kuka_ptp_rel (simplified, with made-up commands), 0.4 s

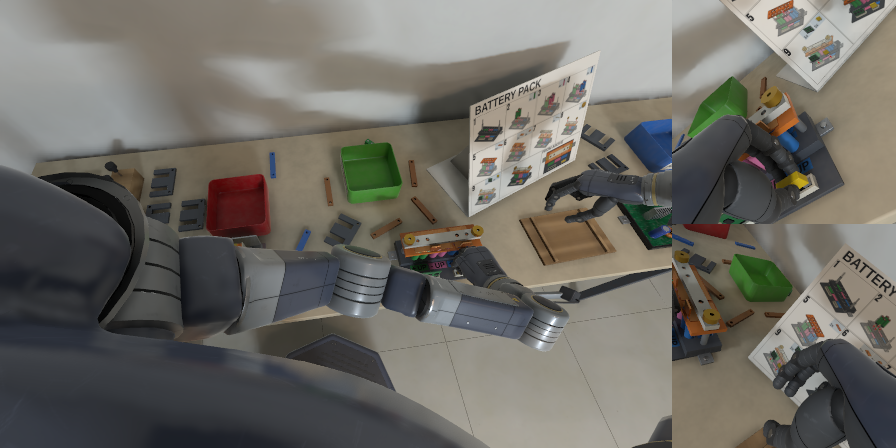R joints 40 72 -82 25 120 -82 -88, 589 -324 992, -9 15 -98, 38 92 11, 32, tips 15 23 124, 24 70 125, 6 70 125, -10 40 66, -22 40 59. L joints -52 49 -45 34 -12 -93 112, 422 -180 892, 16 9 -98, -84 -51 -18, 4, tips 14 -36 124, 23 -55 125, 6 -55 125, -10 -43 56, -22 -42 51. Torso joints 718. Base. Head 22 62. Camera 93 21 1560, 43 18 -88, 37 -93 0

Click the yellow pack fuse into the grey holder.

R: PTP_REL {A1 -0.11, A2 0.02, A3 0.02, A4 -0.19, A5 0.02, A6 -0.05, A7 -0.07}
R: GRIP(32.1)
L: PTP_REL {A1 -1.30, A2 0.44, A3 -0.23, A4 -2.66, A5 -0.40, A6 0.89, A7 1.08}
L: GRIP(0.0)
L: SET_thumb({thumb_x 2.8, thumb_y -21.5, thumb_z -13.9})
L: SET_index({index_x -2.5, index_y 11.2, index_z -6.0})
L: SET_middle({middle_x -1.1, middle_y 11.1, middle_z -7.4})
L: SET_ring({ring_x 0.3, ring_y -0.1, ring_z 1.0})
L: SET_little({little_x -0.4, little_y 0.0, little_z 1.0})
